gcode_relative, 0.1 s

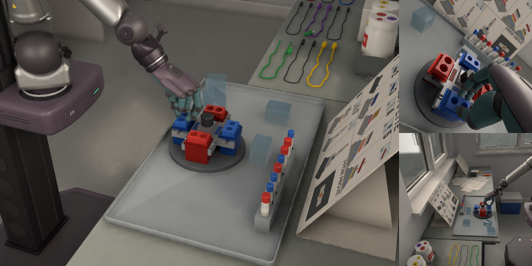R 466 -12 97, 1 0 -100, 100 0 1, 14, tips 15 32 123, 23 60 124, 6 62 125, -10 40 59, -21 40 53. Base. Camera 882 -968 778, -30 76 -58, 93 36 -1

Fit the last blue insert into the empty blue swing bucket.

G91 G1 X0.7 Y0.4 Z1.3 A0.0 B0.0 C0.0 S3.2
